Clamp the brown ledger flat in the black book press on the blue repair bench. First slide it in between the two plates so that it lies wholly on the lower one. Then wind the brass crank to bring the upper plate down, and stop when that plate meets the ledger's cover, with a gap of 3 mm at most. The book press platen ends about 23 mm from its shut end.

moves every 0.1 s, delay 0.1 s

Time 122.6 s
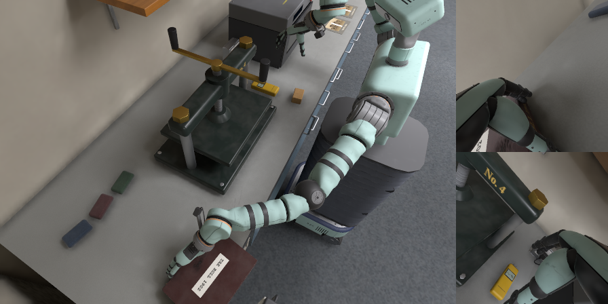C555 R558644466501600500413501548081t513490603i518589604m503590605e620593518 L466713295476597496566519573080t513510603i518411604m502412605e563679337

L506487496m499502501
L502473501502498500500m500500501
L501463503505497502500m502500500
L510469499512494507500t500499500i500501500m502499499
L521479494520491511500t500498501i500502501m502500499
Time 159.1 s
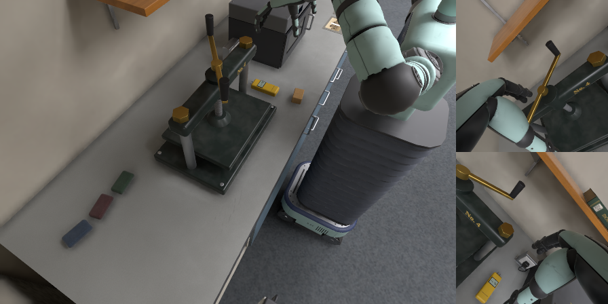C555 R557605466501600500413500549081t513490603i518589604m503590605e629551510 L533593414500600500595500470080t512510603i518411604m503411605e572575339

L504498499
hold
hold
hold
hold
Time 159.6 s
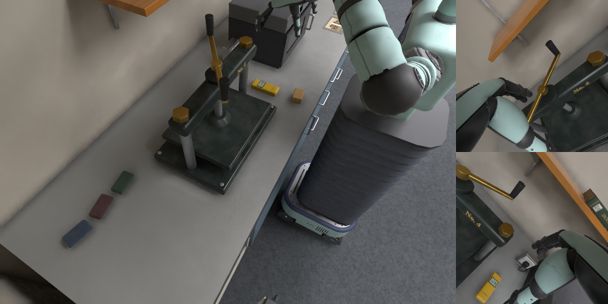C555 R558605466500600500413500549081t513490603i518589604m503590605e629551510 L533593413500600500595500470080t512511603i518411604m503410606e572576338

hold
hold
hold
hold
hold
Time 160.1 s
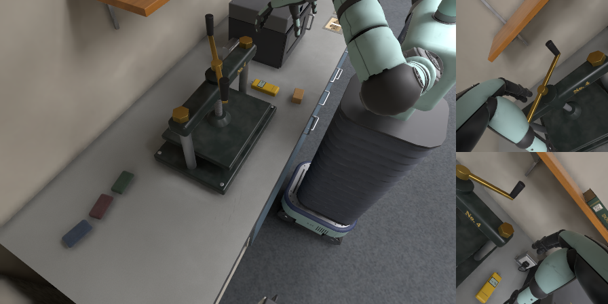C555 R558605466500600500413500549081t513490603i518589604m503590605e629551510 L533593413500600500595500470080t512511603i518411604m503410606e572576338

hold
hold
hold
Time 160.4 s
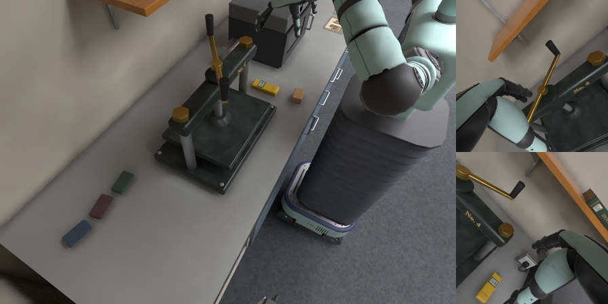C555 R558605466500600500413500549081t513490603i518589604m503590605e629551510 L533593413500600500595500470080t512511603i518411604m503410606e572576338

hold
hold
hold
hold
hold
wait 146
done
